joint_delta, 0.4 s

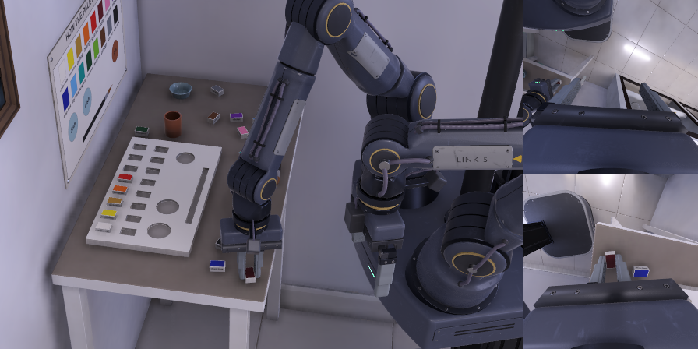R joints -39 53 -15 107 -10 31 131, 397 -11 22, 0 0 -100, 100 -5 0, 18. L joints -28 -17 -12 123 -23 80 22, 261 242 269, 0 0 -100, 0 100 0, 110. Torso joints 530. Base. Camera 643 1154 1209, -17 -76 -62, -98 20 3

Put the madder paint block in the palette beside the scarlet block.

R574428517493455559360482 B500500500
